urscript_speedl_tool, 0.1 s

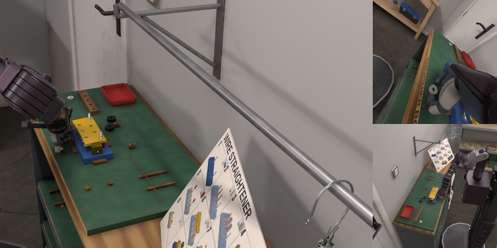R -343 822 1346, 0 100 0, -8 0 100, 18, tips 13 18 90, 14 60 91, 5 37 63, -8 34 55, -18 33 50. Base. Camera 841, 1 47 88, 100 -3 0

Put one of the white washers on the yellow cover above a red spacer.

speedl(in_tool([0.000, 0.000, 0.000, 0.00, 0.00, 0.00]), a=5)
rq_move(198)
set_thumb([0.000, 0.000, 0.000])
set_index([0.000, 0.000, 0.000])
set_middle([0.000, 0.000, 0.000])
set_ring([0.000, 0.000, 0.000])
set_little([0.000, 0.000, 0.000])
set_base([0.000, 0.000, 0.00])
